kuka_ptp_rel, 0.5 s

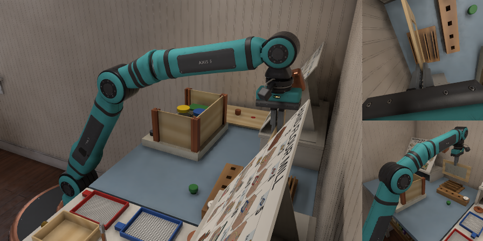R joints 20 26 52 0 98 -88, 857 -291 225, 7 -2 -100, -93 37 -7, 4. Base. Camera 674 -1053 616, -10 89 -44, 99 11 -2

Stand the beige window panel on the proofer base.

PTP_REL {A1 0.94, A2 -11.56, A3 9.41, A4 -0.07, A5 3.26, A6 -0.43}
GRIP(0.3)
